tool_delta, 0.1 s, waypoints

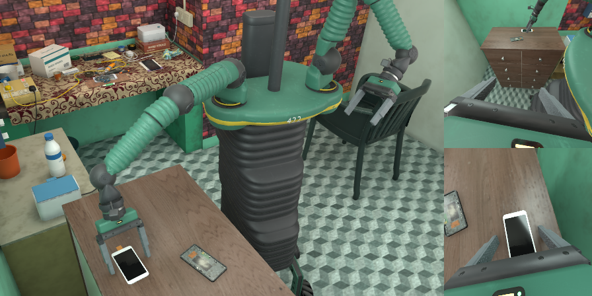R -240 966 776, 25 90 -37, -82 0 -57, 100. L 497 719 1209, -58 67 -47, -46 20 86, 110. Base. Camera 1212, 2 58 81, 100 -3 0

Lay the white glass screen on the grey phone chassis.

R500500500500500500441 L500500500500500500500 B500499500
